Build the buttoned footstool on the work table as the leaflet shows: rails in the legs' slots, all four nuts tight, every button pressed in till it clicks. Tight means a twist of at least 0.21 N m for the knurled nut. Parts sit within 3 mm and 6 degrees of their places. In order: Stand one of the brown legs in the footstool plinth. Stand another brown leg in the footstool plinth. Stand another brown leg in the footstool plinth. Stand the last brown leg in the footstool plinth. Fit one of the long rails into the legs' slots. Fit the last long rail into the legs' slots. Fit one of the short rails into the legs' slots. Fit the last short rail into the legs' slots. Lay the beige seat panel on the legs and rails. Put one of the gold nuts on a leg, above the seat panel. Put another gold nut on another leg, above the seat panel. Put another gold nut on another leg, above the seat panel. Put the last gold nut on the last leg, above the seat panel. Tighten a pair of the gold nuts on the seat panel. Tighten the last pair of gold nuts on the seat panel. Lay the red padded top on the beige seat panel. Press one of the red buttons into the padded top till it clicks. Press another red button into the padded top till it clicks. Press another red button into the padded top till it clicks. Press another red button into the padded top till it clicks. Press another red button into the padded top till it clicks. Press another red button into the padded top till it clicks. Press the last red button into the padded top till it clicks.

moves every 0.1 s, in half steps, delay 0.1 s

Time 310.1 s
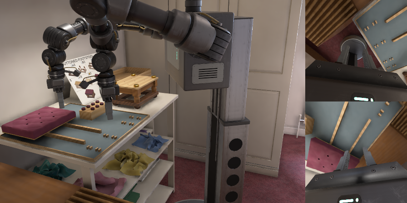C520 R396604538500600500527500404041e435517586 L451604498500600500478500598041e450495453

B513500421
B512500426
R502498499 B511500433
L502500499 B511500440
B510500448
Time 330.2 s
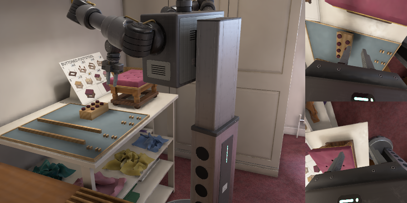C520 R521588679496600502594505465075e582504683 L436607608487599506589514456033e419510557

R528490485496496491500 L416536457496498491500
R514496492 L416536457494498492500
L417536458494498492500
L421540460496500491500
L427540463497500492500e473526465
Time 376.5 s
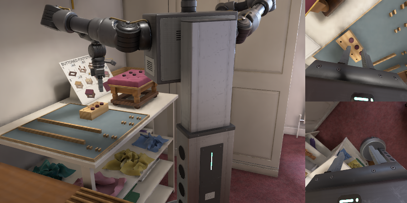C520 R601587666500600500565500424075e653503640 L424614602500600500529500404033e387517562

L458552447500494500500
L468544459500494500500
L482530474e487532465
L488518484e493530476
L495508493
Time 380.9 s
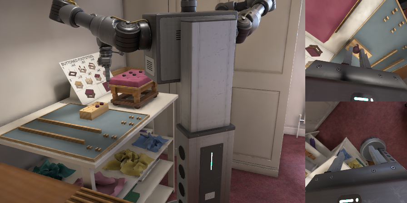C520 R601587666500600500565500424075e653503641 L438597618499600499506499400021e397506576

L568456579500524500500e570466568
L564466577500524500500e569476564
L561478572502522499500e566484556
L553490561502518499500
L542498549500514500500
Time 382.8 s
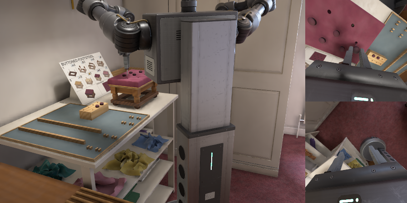C520 R601587666500600500565500424075e653503640 L460590644500600499479499402021e423500600

L499528498
L499538498
L500546500
L503540500
L500530500
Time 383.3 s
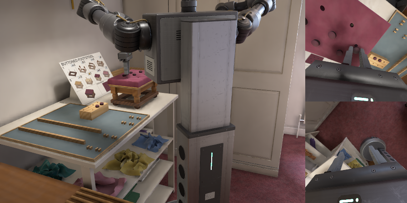C520 R601587666500600500565500424075e653503640 L460600644500600499479499402021e422507602

L499520498
L499514498
L499510498
L499510498
hold
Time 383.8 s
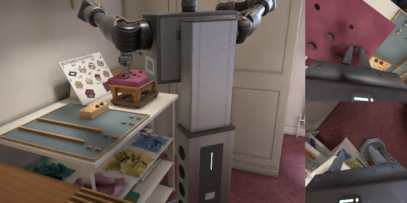C520 R601587666500600500565500424075e653503640 L460603644500600500479500402021e422509603

hold
L499506498
L499502498498500501514
L499502498498500501511
hold
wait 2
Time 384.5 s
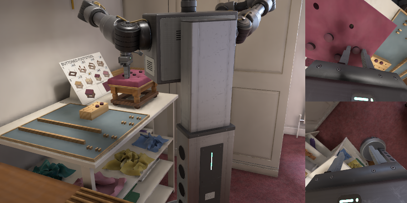C520 R601587666500600500565500424075e653503640 L460604644499600499479499402032e423509603

hold
hold
L496492498
L491482491500500500504
L482474481500496500500
L471472469502494499500
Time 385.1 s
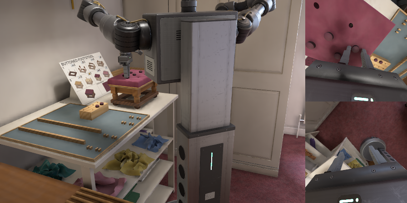C520 R601587666500600500565500424075e653503640 L459601642499600499479499402036e420507601

L458478454502492499497e453478455
L444486442500488500500
L436502433500486500500
L431518426500486500500
L431534426500486500500
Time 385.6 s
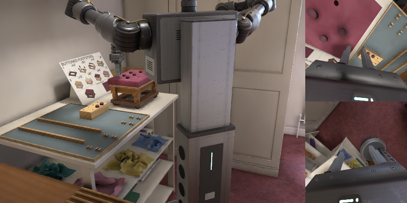C520 R601587666500600500565500424075e653503640 L446598628499600500489500401033e405505586

L435546428500486500500
L438556433500486500500e451536441
L441562437500488500500
L445564443500490500500
L451564449500490500500
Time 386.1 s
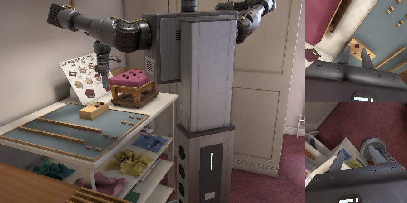C520 R601587666500600500565500424075e654503640 L429612611500600500501500400033e391516570

L460558457500490500500e469550453
L470546468e480550465
L481532479498496501500
L489520488
L497508495500498500500
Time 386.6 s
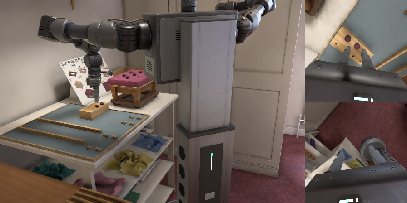C520 R600587666500600500565500424075e653503640 L421624602500600500507500400033e386525562

hold
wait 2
L500500500
hold
hold
L500514500
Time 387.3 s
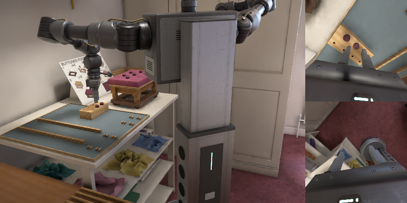C520 R601587666500600500565500424075e653503640 L420625601500600500508500400033e386526561

L499526498
L499532498
L500528500
L502518499
L500508500500500500479
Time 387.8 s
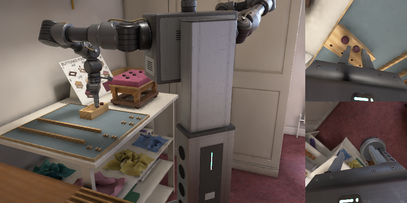C520 R601587666500600500565500424075e653503640 L420632601500600500508500400033e386530562

L500502500
L500502500
hold
hold
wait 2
L500488500
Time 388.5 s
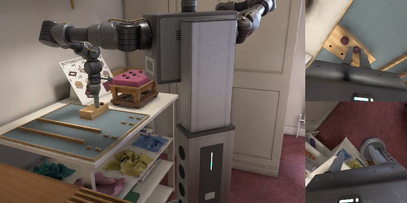C520 R601587666500600500565500424075e653503640 L420632601500600500508500400021e386530563

L500472500
L500456500
L502446499
L502452499
L500466500500500500500
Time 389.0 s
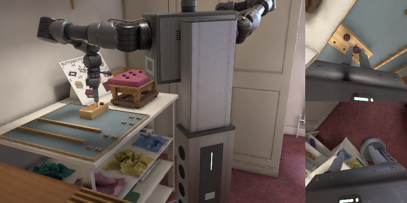C520 R601587666500600500565500424075e653503640 L420622601500600500508500400021e386526560

L500482500
Le500488500
hold
hold
L505494504500502500500
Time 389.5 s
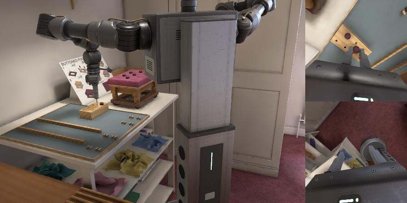C520 R601587666500600500565500424075e653503640 L420619601500600500508500400021e386522560

L511484509500504500500
L524472520500506500500
L535462529500510500500
L547450538500514500500
L557442546498516501500
